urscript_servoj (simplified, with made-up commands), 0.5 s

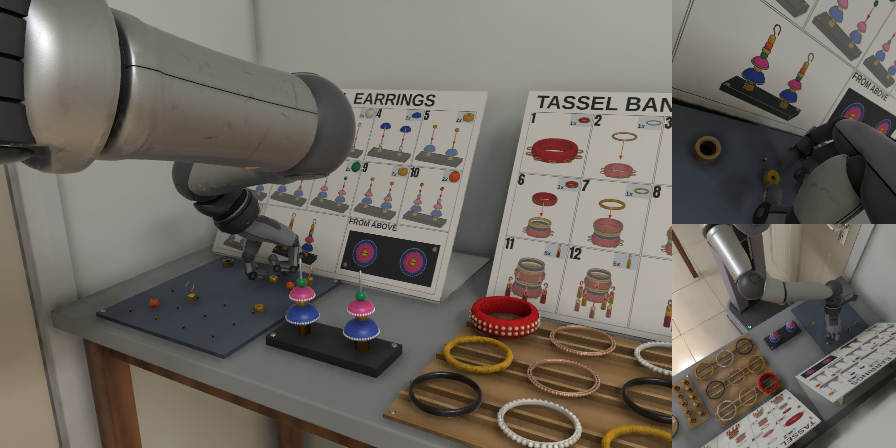R joints 76 16 80 77 43 81 -62, 585 -15 812, 9 10 -99, 72 -69 -1, 10, tips 15 23 91, 14 56 92, 5 36 62, -8 34 55. Torso joints 769. Base. Camera -114 -461 1143, 86 42 -29, 43 -90 -3
servoj([1.3344, 0.2842, 1.3944, 1.3362, 0.7425, 1.4111, -1.0885])
rq_move(223)
set_thumb([0.015, 0.023, 0.091])
set_index([0.014, 0.056, 0.092])
set_middle([0.005, 0.036, 0.062])
set_ring([-0.008, 0.034, 0.055])
set_torso([0.769])
set_base([0.000, 0.000, 0.0000])

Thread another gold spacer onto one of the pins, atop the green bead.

servoj([1.3201, 0.2708, 1.3844, 1.3111, 0.7323, 1.3925, -1.0816])
rq_move(240)
set_thumb([0.015, 0.028, 0.090])
set_index([0.015, 0.051, 0.092])
set_base([0.000, 0.000, -0.0001])
